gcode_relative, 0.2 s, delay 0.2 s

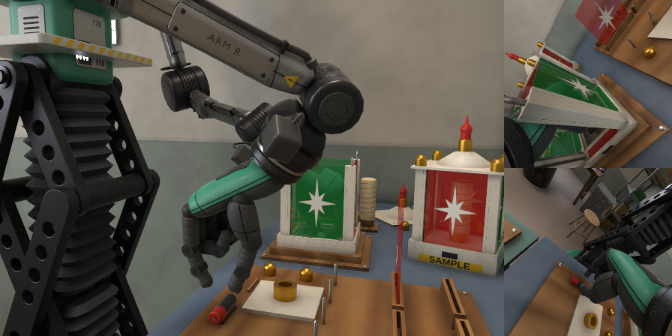R 359 -217 854, -3 9 -100, -100 0 3, 8, tips 15 30 124, 15 63 125, 6 43 74, -10 40 66, -21 39 60. L 434 75 829, 12 20 -97, -98 20 -8, 1, tips 14 -36 123, 16 -59 125, 7 -44 66, -10 -41 58, -21 -40 53. Base. Camera 523 -604 1028, -31 94 -13, 95 31 0

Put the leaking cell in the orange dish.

T1 G91 G1 X0.0 Y0.0 Z0.0 A0.0 B0.0 C0.0 S8.1
T2 G91 G1 X-0.1 Y0.8 Z7.2 A0.0 B0.0 C0.0 S0.2
T2 M100 (thumb) -0.4 3.1 1.5
T2 M100 (index) -0.9 -4.4 2.4
T2 M100 (middle) 0.0 -1.0 -0.2
T2 M100 (ring) -0.9 -0.8 -0.6
